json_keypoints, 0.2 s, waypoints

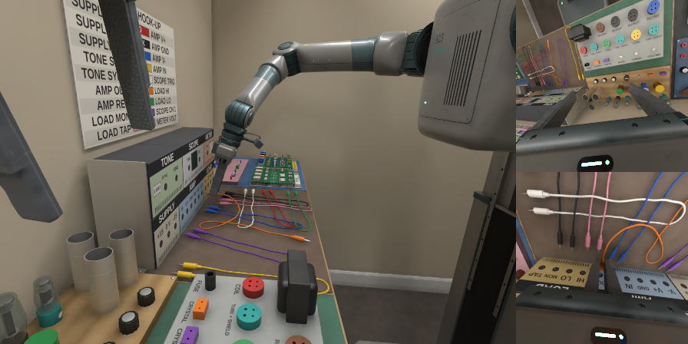R 659 -224 54, 30 0 -95, 1 100 0, 10. L 616 384 314, 3 -33 -94, 9 94 -33, 128. Base. Camera 463 610 367, 6 -96 -28, -100 -8 3
{"right": {"points": [622.8, -223.2, 168.2, 659.1, -238.8, 53.8, 659.3, -208.4, 53.8]}, "left": {"points": [613.2, 423.7, 427.2, 622.7, 453.8, 289.8, 609.9, 314.5, 338.1]}, "base": [0.0, 0.0, 0.000]}

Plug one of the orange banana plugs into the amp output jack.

{"right": {"points": [636.4, -222.8, 168.4, 672.8, -233.2, 54.0, 672.9, -213.2, 54.0]}}
